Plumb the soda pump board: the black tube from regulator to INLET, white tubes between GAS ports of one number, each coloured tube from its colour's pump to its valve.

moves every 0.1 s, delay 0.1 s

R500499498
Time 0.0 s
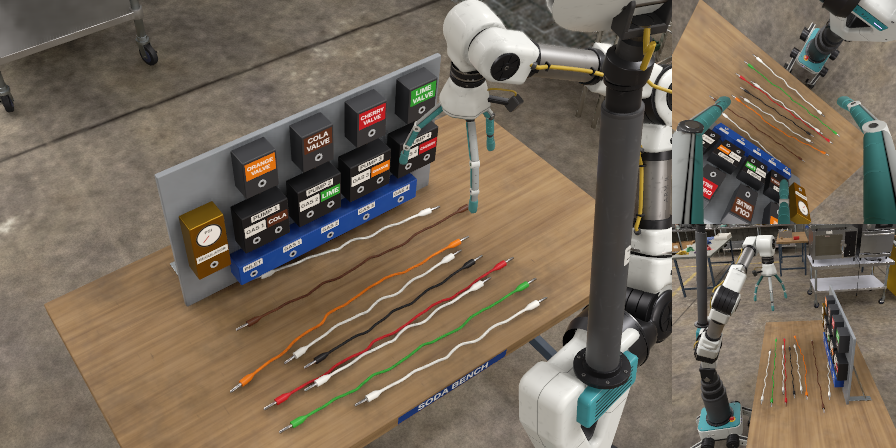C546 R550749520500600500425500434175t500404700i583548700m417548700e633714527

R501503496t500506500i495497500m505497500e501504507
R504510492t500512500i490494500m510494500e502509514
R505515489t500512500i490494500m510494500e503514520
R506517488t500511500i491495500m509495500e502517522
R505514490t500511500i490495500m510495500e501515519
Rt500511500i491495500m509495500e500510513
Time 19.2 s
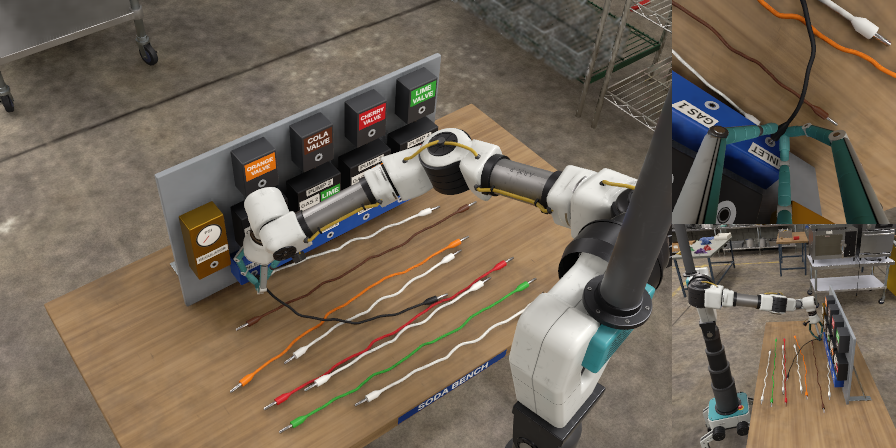C546 R452853542485597518423500436006t500484698i504505697m496503697e549751527

R497497506
Ri472466477m521469482
hold
R497498505501500501500
hold
R498498504t500536484i475479484m520482488
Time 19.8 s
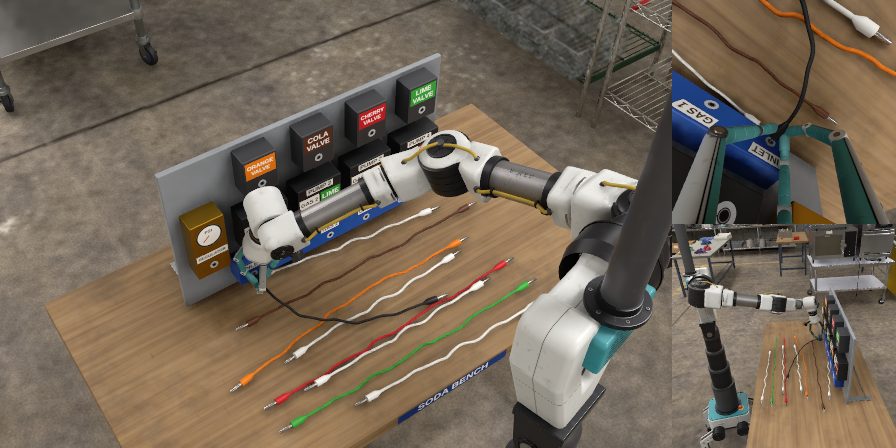C546 R451853542485597518423500436006t500483698i505504697m496503697e549751527

R500498502t500513496i492491496m505492497
R502498500t500499500i501500500m499500500
R503498499503500503500t500498500
R504499497506501505500
R506500494512502510500
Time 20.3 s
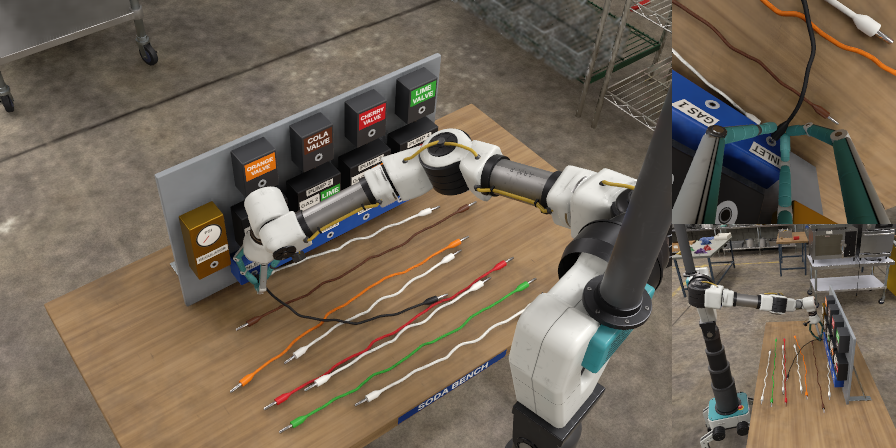C546 R451853542484597519423500436011t500481698i507506698m495505697e550751528

R508502491517503514500
R510503489523503519500t500501500
R512505486527503522500
R513507485530504525500t500501500i499497499m501497499e513532497
R513508484532504526500t500502500i499496499e506539486
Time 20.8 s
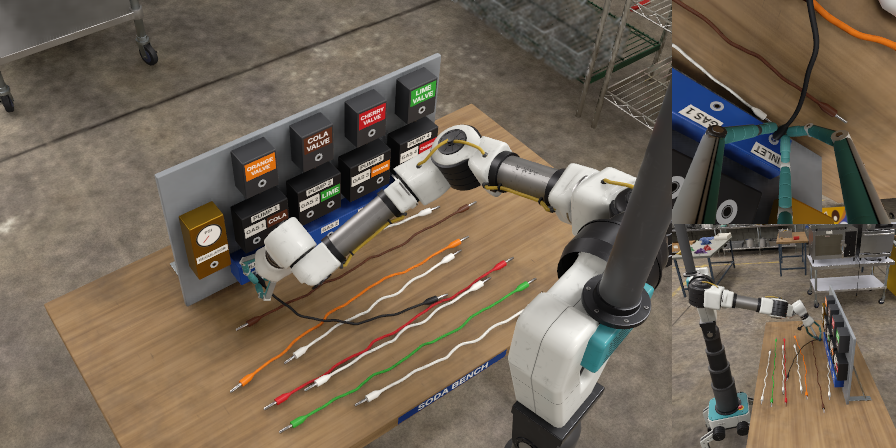C546 R453853542469585542421501439012t500482698i506508697m493507698e557754533

R512508486532504526500t500503500m503495499
R510508487530503524500t500504500i500495500m504494498e501551470
R508507489526503521500m505493498e503551468
R507506491521503516500m505493497e503544469
R505504493515502511500i499497499m506494497
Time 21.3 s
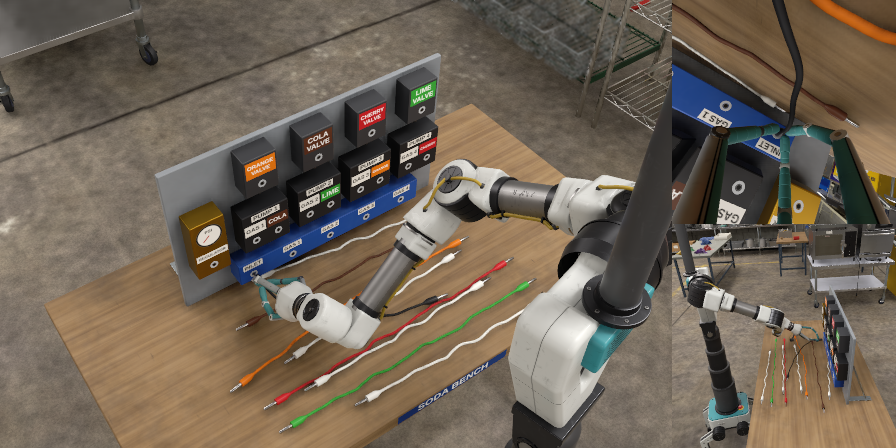C546 R455854539451549572418500443009t500486698i506505698m492506698e558771525

hold
hold
R502500498i499498498
Rm505498498
hold
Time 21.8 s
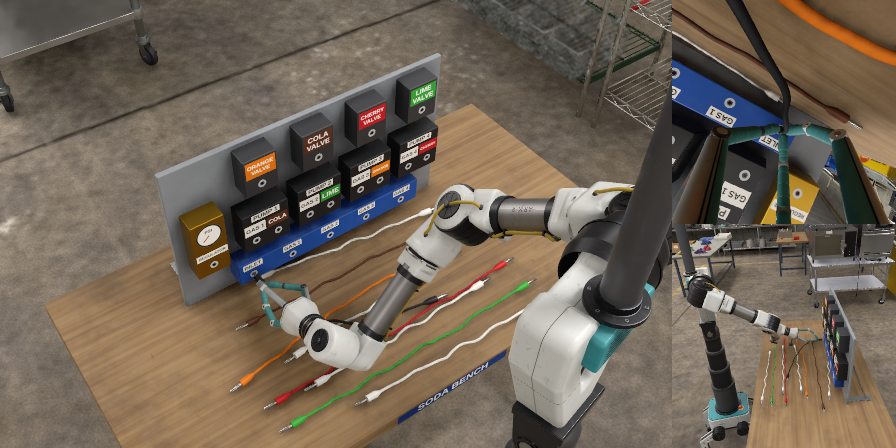C546 R456854538448534578417500445006t500487698i507504698m494502697e558778519

Rt500498502i502499502m497502502
Rt500500502i501500503m495503503
R501500499t500502501i500499502
R500499501t500505500i496498500m497502501
R499499501t500505500i495498500m499501500
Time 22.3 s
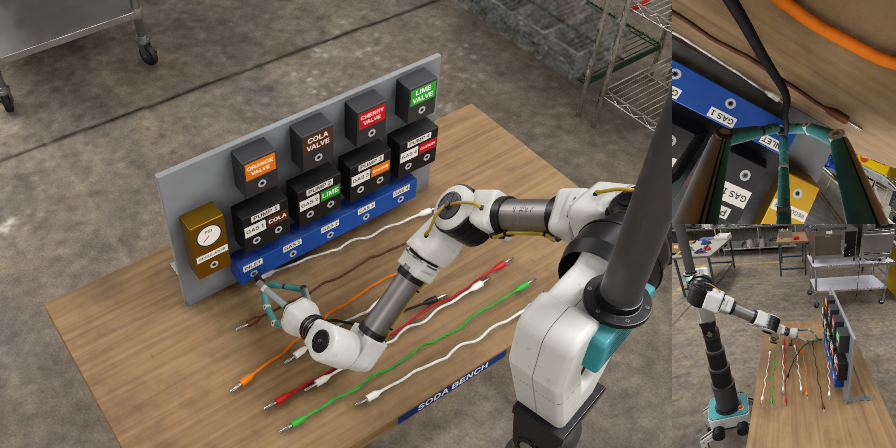C546 R456854538448534578417500445009t500487699i508504700m490505699e559778519

R499499501t500505500i495498500
R499498501t500505500i495497500
Rt500503499i495497498m504498499
R498498501t500510496i487492494m513493496
Rt500516493i479487489m520489491
Rt500517493i477486489m521488491
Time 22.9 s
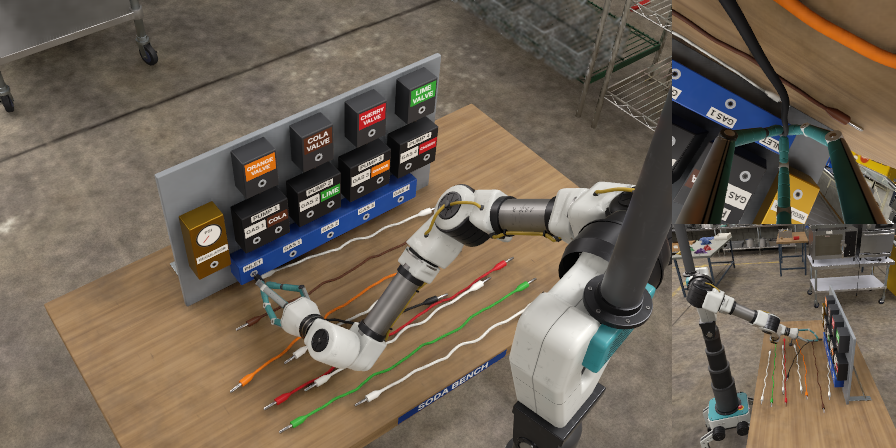C546 R456854538448534578417500445004t500492699i506504700m491505699e558778519

Rt500517493
Ri477486489
Rt500520492i473484487m524486489
R499498502t500524489i469482482m529484485
R498497503t500525489i468481482m530483485
R496497506
R494498509
R492498512
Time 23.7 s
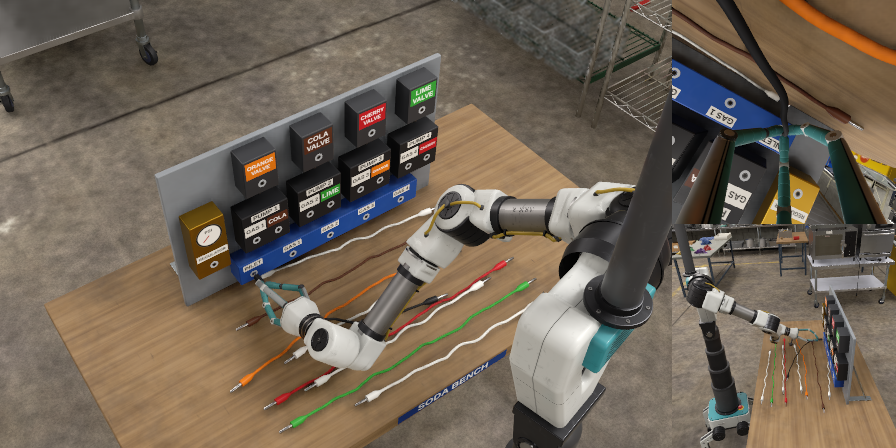C546 R456854538448534578417500444003t500493699i505503700m492505699e558778519

R490498515m529483485
R489498519
R488497521
R488497521
hold
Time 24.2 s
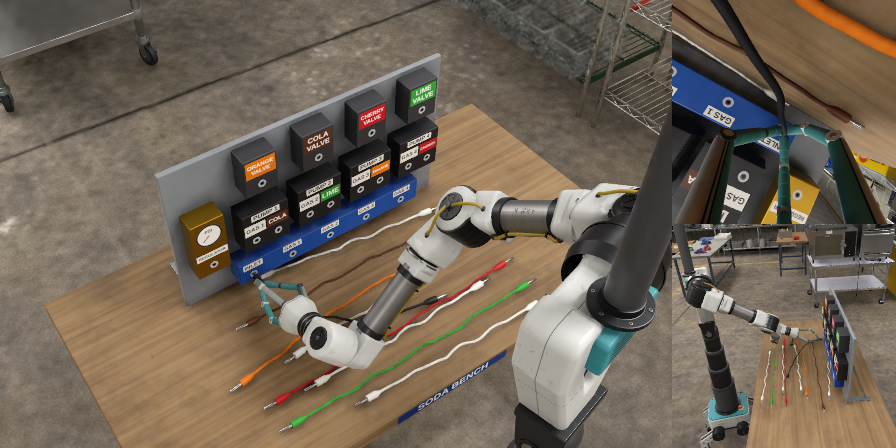C546 R454854540448534578417500444002t500492699i505503700m493505698e558778519

hold
hold
R496497508
R499497505
R500497503
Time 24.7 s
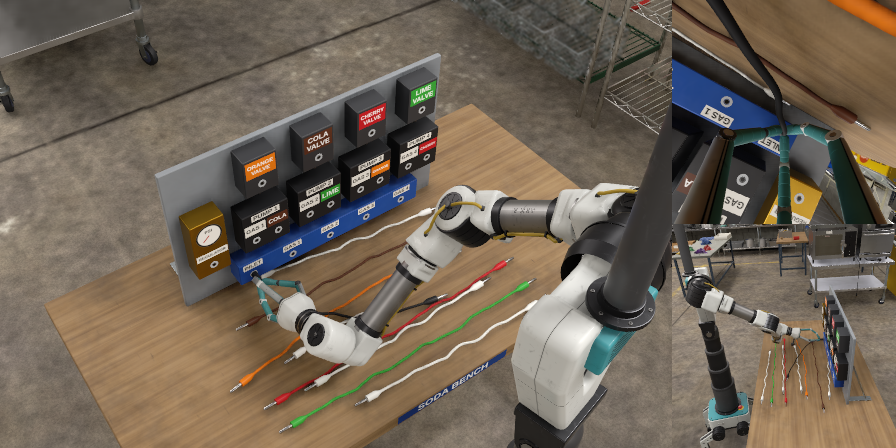C546 R454854541448535578417500444002t500492699i506503700m493505697e558778519

R500498502
R500498502
hold
hold
hold
